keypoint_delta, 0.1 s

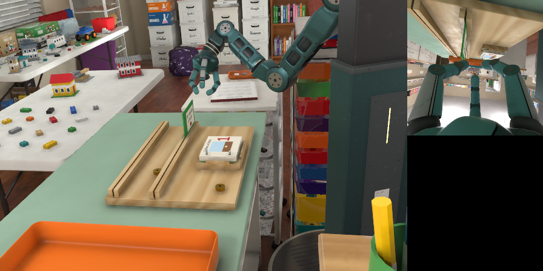R -37 420 1401, -15 60 -79, 87 -30 -39, 30, tips 0 -23 152, 20 12 153, -20 12 152. Base. Camera 1340, -3 39 92, 100 8 0

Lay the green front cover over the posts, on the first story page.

R489494512501505506498518514t500500500i500500500m500500501 B500500500
